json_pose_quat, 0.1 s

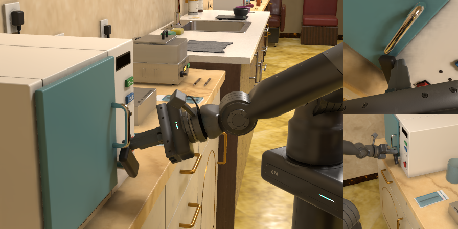R 616 23 110, 74 -58 -32, -19 -65 74, 0. Camera 1077 900 467, -52 -81 -29, -84 54 0
{"arm": {"position": [0.616, 0.023, 0.110], "rotation": [0.408, 0.808, 0.091, 0.415], "gripper": 0.000}}

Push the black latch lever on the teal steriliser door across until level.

{"arm": {"position": [0.625, 0.032, 0.091], "rotation": [0.402, 0.812, 0.099, 0.411]}}
